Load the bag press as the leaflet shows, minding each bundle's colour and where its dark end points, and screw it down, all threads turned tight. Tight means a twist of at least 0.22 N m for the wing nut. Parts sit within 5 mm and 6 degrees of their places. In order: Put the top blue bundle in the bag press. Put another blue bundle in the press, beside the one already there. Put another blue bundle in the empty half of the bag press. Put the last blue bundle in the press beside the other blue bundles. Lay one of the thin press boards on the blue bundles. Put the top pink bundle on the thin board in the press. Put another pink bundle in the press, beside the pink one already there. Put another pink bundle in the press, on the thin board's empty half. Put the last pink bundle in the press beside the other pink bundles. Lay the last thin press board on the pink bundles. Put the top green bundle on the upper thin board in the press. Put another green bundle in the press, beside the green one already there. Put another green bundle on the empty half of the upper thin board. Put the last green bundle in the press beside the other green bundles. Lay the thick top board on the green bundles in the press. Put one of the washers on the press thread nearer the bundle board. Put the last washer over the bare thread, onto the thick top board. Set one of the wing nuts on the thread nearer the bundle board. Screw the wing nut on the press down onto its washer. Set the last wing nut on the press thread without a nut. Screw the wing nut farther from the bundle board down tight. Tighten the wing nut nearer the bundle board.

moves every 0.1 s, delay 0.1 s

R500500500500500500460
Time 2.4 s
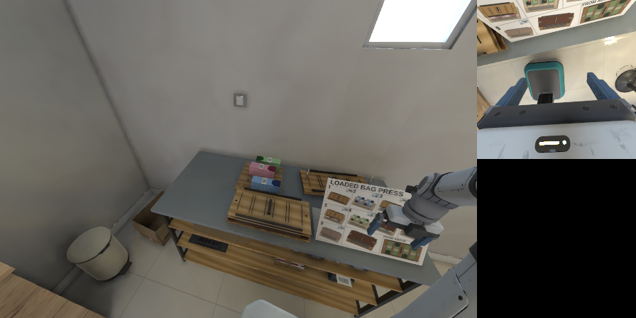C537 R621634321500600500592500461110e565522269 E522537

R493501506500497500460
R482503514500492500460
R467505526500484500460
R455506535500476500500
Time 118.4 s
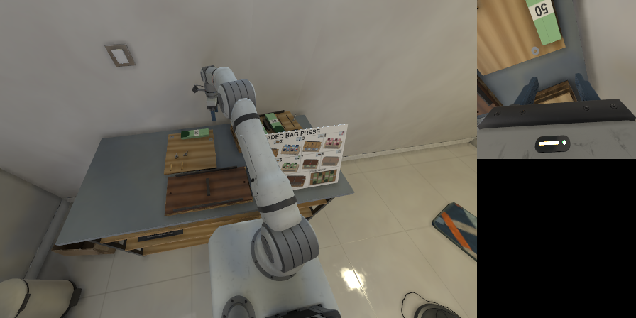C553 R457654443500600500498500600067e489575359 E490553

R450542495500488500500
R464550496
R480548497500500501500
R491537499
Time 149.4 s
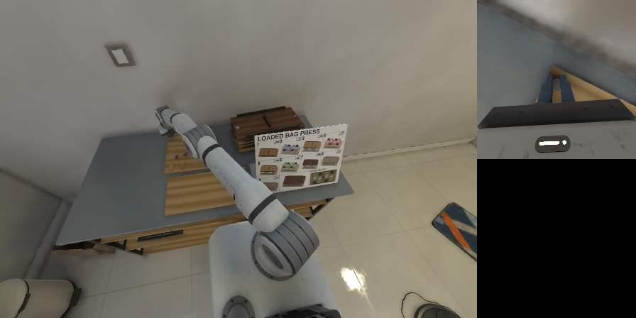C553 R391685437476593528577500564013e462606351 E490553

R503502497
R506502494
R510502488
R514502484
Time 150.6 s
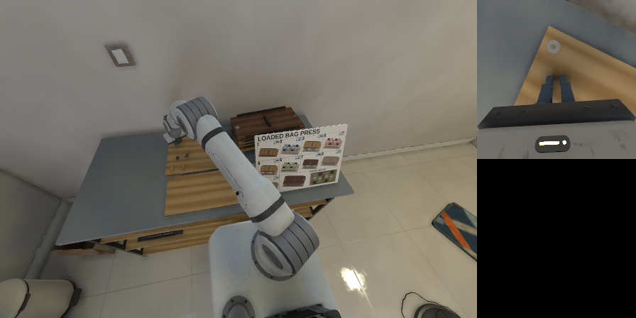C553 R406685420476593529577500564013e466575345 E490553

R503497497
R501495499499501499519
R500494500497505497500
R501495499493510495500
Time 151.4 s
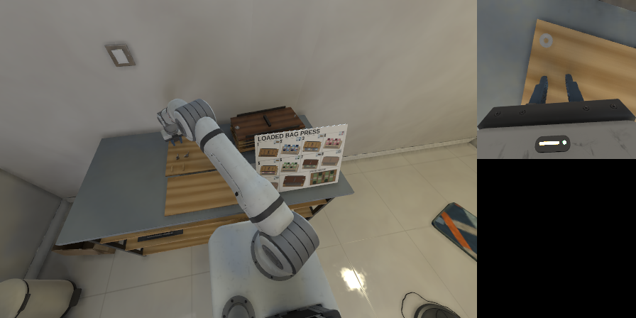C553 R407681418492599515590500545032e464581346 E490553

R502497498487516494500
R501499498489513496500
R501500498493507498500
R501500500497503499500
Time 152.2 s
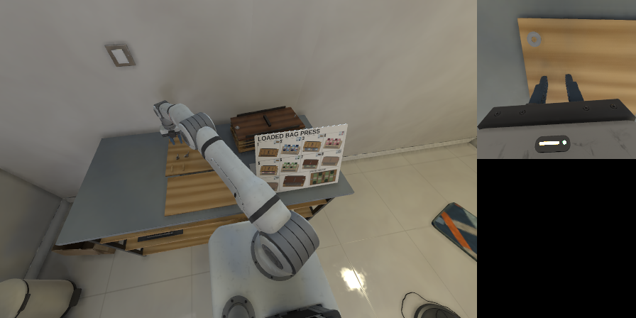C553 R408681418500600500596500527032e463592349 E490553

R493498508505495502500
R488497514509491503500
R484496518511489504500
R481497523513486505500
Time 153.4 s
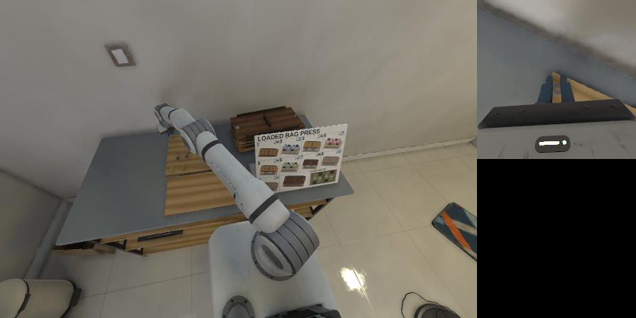C553 R391681437475592531578500563013e462599350 E490553

hold
hold
hold
hold
R501505498500499500500
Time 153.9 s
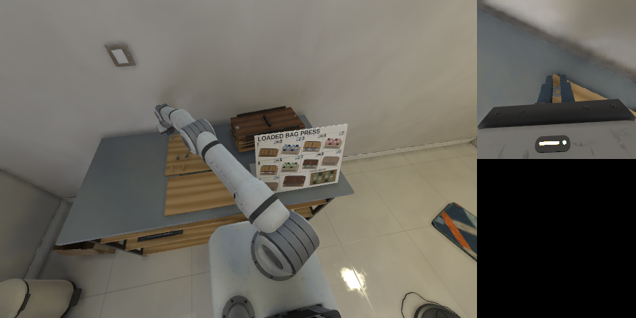C553 R391681437474591532578500563013e462599350 E490553

R502510497
R502512498
R501508499
R500506499
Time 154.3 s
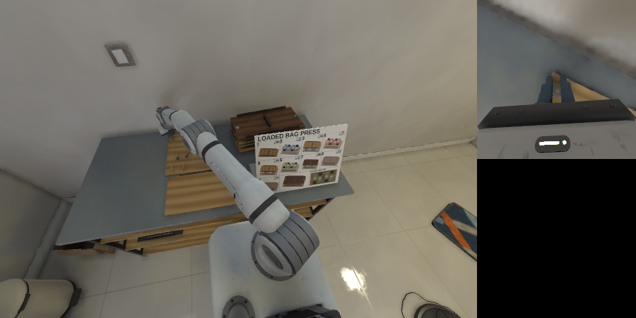C553 R392685437474591531577500564013e462600350 E490553

R500503499
R501501499
R502501498
R504501495
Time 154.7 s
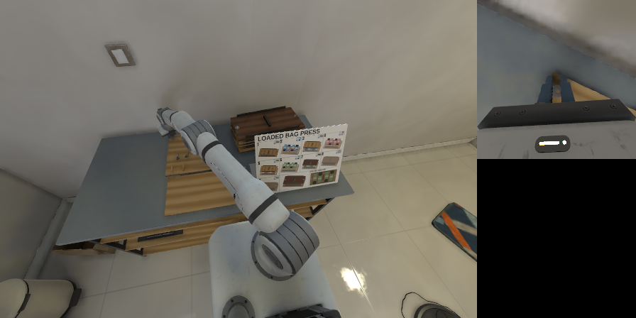C553 R392685436474591532577500564013e462600350 E490553

R506501493
R508501491
R508501490
R506501493
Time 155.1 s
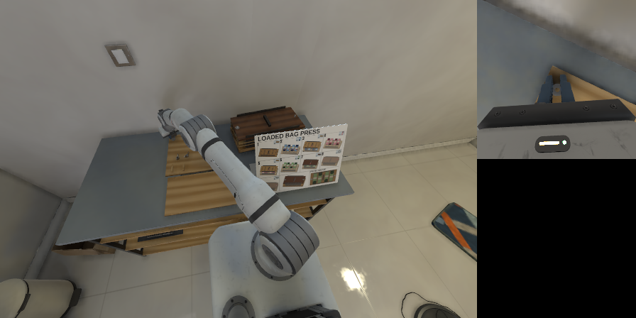C553 R394685433474591532577500564013e463593349 E490553

hold
hold
hold
R503501496
R506501493
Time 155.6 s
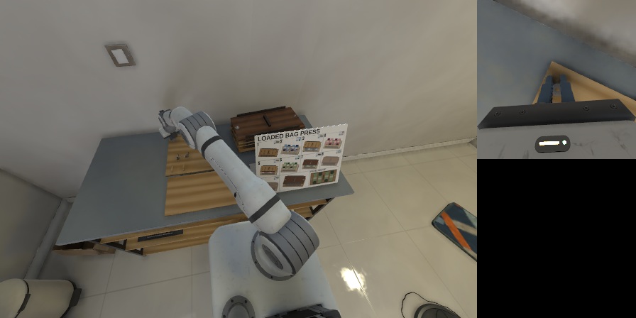C553 R395685433474591532577500564013e463591349 E490553

R510501488
R512501486
R514501483
R515501483
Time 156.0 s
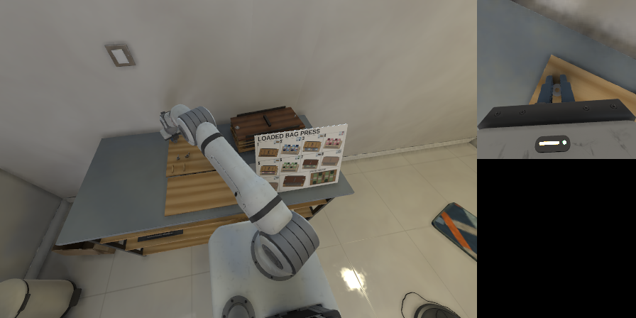C553 R399685428474591532577500564013e465582347 E490553

R515501483
R513501485
R509501488
R506500492
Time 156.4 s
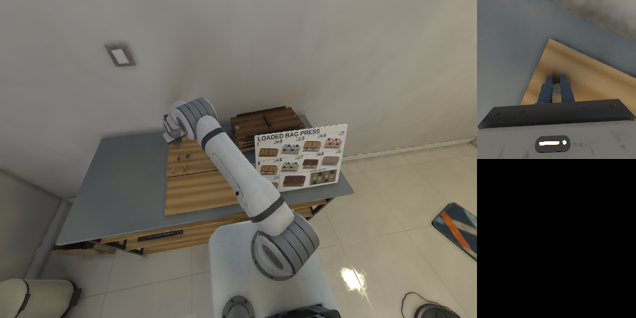C553 R404685422474591532577500564013e466575345 E490553

R502498497
R500495500499501499519
R500492501497504498500
R501492499494508496500
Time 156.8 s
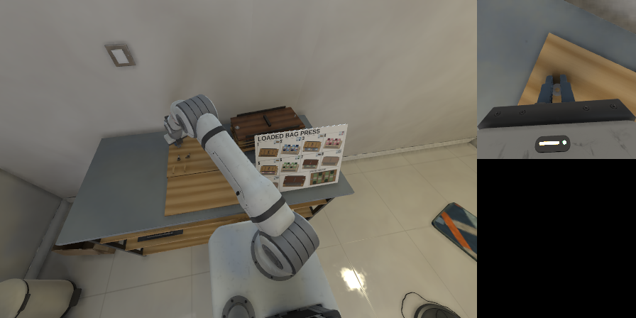C553 R405684420475592531577500563019e467574345 E490553

R503493496489513493500
R504494494485517490500
R505494493482520489500
R506496492481520491500
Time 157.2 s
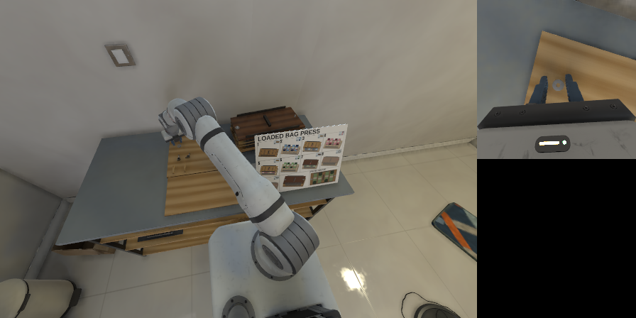C553 R406681419490598519588500547032e464580346 E490553

R505498494484516494500
R504499496489511496500
R502500497494506498500
R501500498498502499500
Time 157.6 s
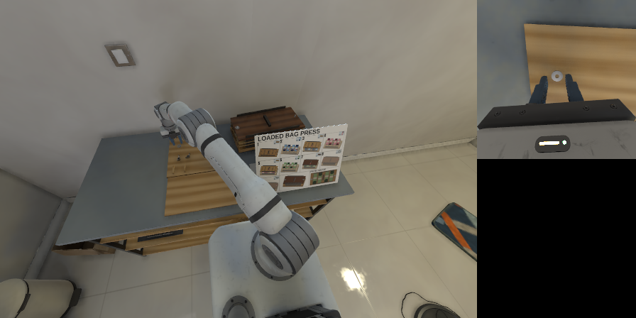C553 R408681417500600501596500528032e463590349 E490553

hold
hold
R500505501
R500511501
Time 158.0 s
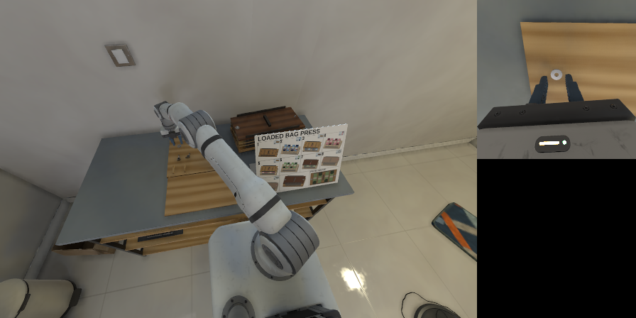C553 R408681416500600500596500527032e463590349 E490553

R501514500
R500511500
R500507500
R500505500
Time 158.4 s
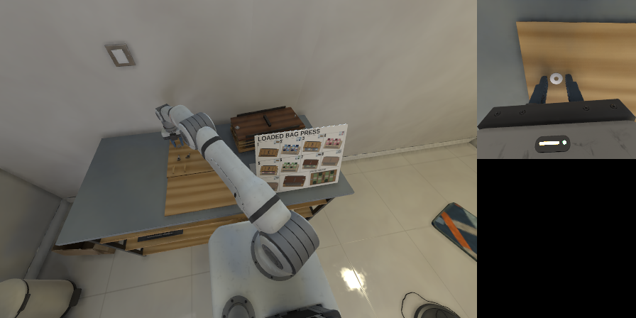C553 R408685416500600500596500528032e463593349 E490553

hold
R500501499500500500488
hold
hold
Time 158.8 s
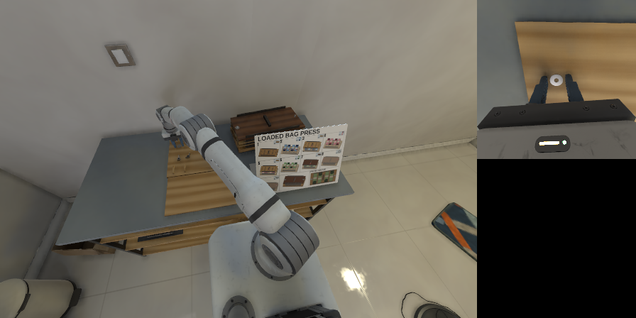C553 R408686417500600500596500528032e463594349 E490553

hold
R500501500
hold
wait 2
R500490500
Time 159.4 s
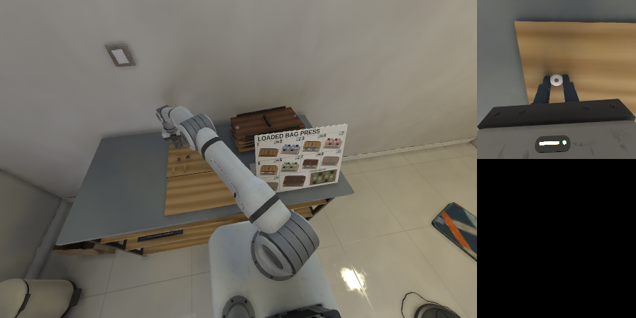C553 R408686417500600500596500528022e463594349 E490553

R500477500
R501459500
R504448500
R510440502
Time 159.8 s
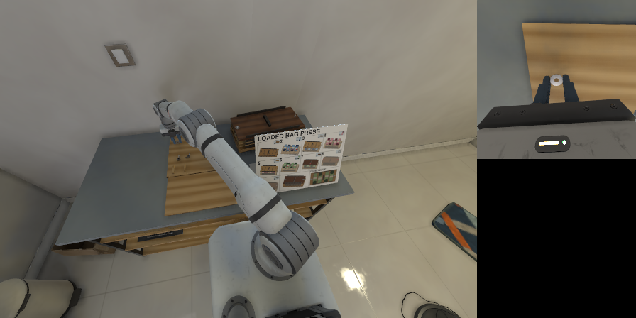C553 R409673417500600500596500528022e465585348 E490553

R517437504
R528440506
R538446508
R549458510
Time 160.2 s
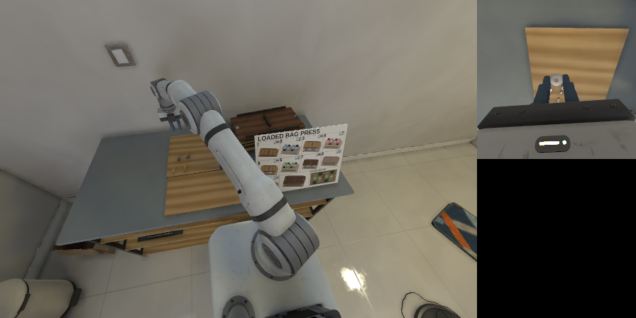C553 R419649419500600500596500528022e472568346 E490553

R557469513
R562482514
R565491514
R566497514
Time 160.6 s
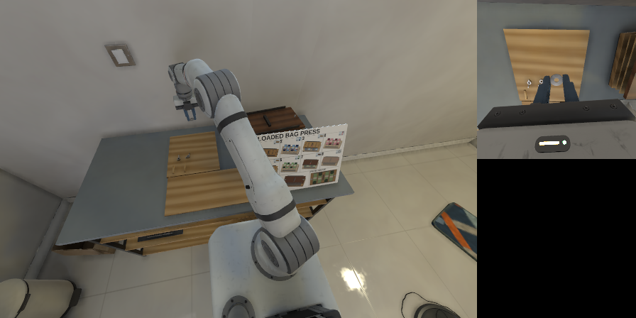C553 R440641423500600500596500528022e482558345 E490553

R566499514
R566499514
R566500514
R566499514
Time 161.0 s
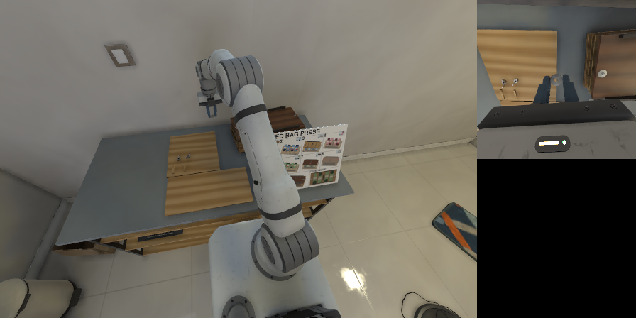C553 R469640429500600500596500528022e499550347 E490553

R566500514
R566500515
R567500514
R566500514
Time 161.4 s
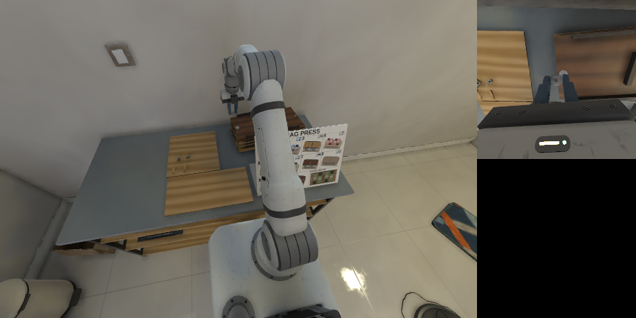C553 R496640435500600500596500528022e512548349 E490553

R566499514
R566499514
R566500514
R566501514
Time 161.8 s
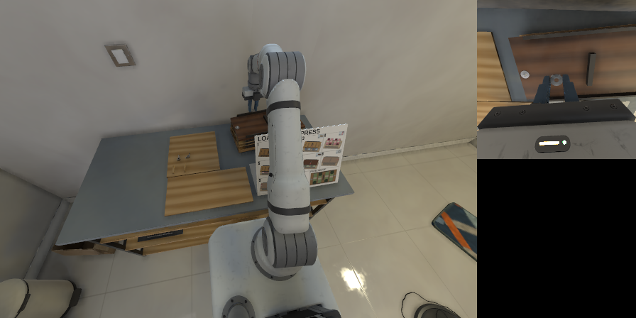C553 R522640440500600500596501528022e524550353 E490553

R566500514
R566500515
R566500514
R566502514
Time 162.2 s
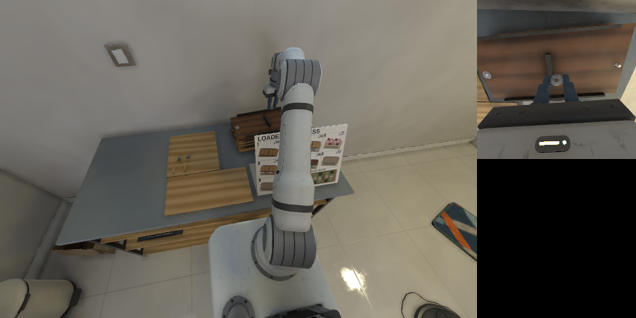C553 R549640446500600500596501528022e537558357 E490553

R566504514
R564509514
R559514513
R544519509
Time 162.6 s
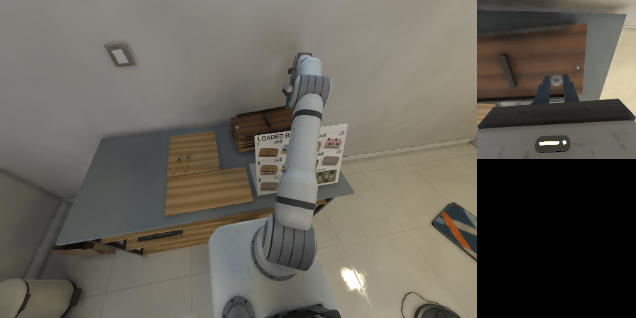C553 R574643451499600499596501528022e550572363 E490553

R527520505
R511513502
hold
hold
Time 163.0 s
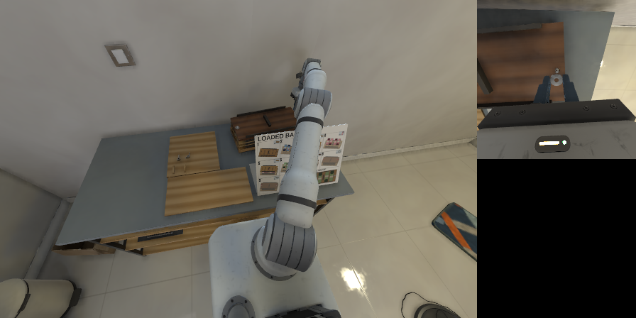C553 R582649452500600500596500528022e554579364 E490553

hold
hold
R500509500
R500518500
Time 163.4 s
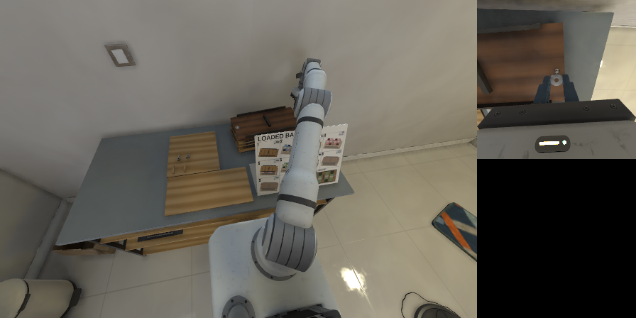C553 R582649452500600500596500528022e554579364 E490553

R500522499
R500517500
R500510499
R500507500
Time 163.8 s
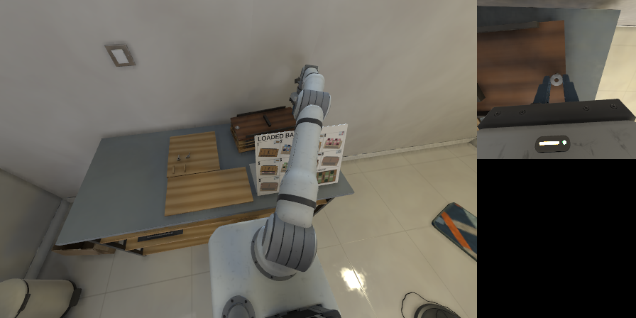C553 R582657452500600500596500528022e554582365 E490553

R500504501
R500503501
R499502500
R499502499
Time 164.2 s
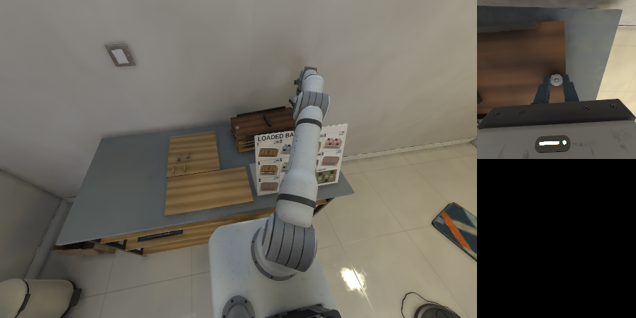C553 R582658452500600500596500528022e554582366 E490553

R499503498
R500503499
hold
R501501500
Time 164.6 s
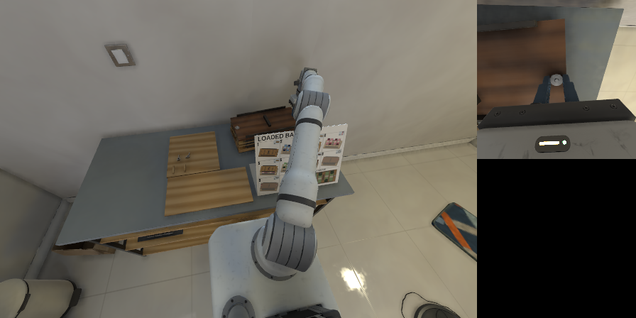C553 R582659452500600500596500528022e554582365 E490553

R500503500
R500505500
R499505500
R500504500
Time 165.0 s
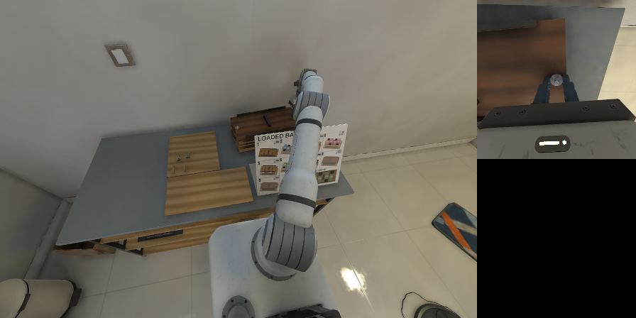C553 R582661452500600500596500528022e554583366 E490553

hold
R500501500
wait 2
R500500500500500500508
hold
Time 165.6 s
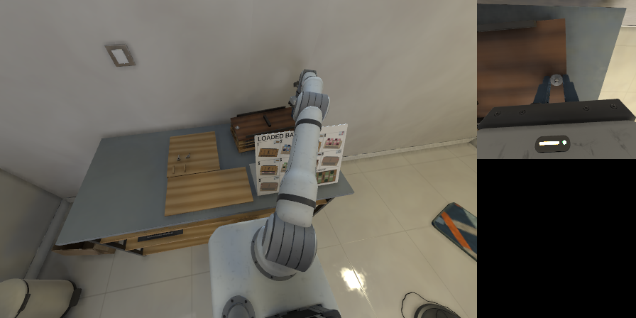C553 R582661452500600500596500528022e554583366 E490553

hold
hold
R500494500
R500484500
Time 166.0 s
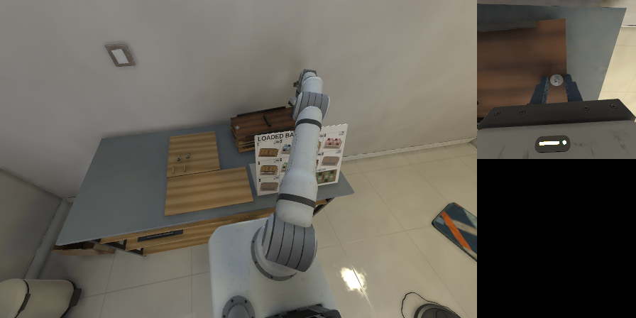C553 R582661452500600500596500528030e554583366 E490553

R492473497
R478468491
R461471485500499500522
R448480480500496500500
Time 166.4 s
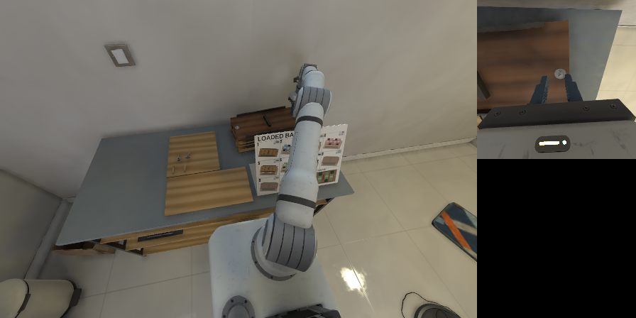C553 R576651450500600500596500528030e549571362 E490553

R440489477500493500500
R438494476500491500500
R438497476500490500500
R439499476500489500500
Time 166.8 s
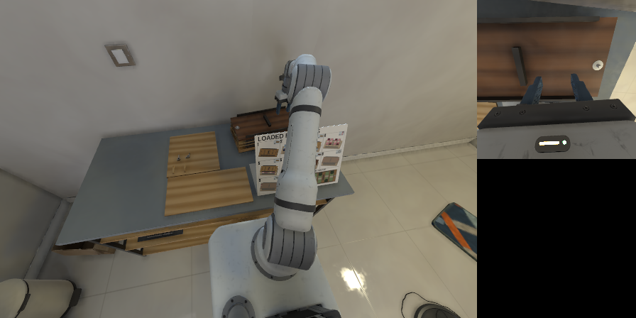C553 R553647441500600500593499537052e537554355 E490553

R438499476499488500500
R438499476499488501500
R438500476499488501500
R439500476500487501500
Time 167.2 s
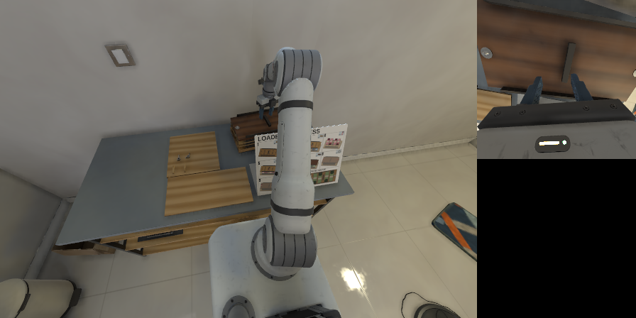C553 R531647433501600500587499550052e528547350 E490553

R438499476500486500500
R438499477500486500500
R438500477500487500500
R439500477500487501500
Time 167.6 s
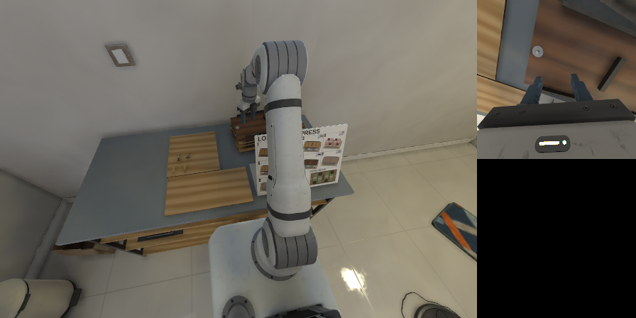C553 R506647424501600500576499565052e516542344 E490553

R439500476500487501500
R438500476499487500500
R438499476499487500500
R438499476500487500500
